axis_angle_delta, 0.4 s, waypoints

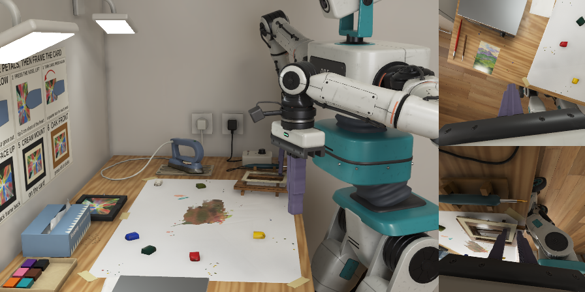R 74 -425 42, 31 57 -76, -88 48 0, 28. L 360 330 208, 0 0 -100, 12 -99 0, 0. Base. Camera 803 1374 617, -26 -94 -24, -96 27 -1

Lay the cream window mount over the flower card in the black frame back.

right position: 0.0 0.0 -0.1; rotation: -0.76 0.58 0.29 0.1; gripper: 1.0
left position: -0.1 0.1 0.0
base: 0.0 0.0 0.0
